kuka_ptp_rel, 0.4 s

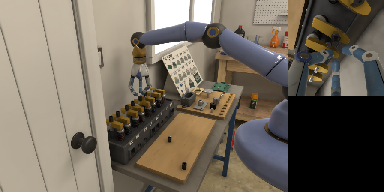R joints 13 60 31 46 -26 78 9, 691 -11 177, 1 1 -100, 100 0 1, 24, tips 0 -14 143, 20 12 147, -19 11 146. Torso joints 578. Base. Camera 140 823 594, 49 -77 -40, -85 -52 -3

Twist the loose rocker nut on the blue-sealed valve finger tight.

PTP_REL {A1 -2.90, A2 5.02, A3 -0.63, A4 -10.88, A5 -0.40, A6 4.82, A7 -2.20}
GRIP(33.0)
SET_thumb({thumb_x 0.0, thumb_y -7.0, thumb_z 2.2})
SET_base({forward -0.3, left -0.1, turn_left 0.01})
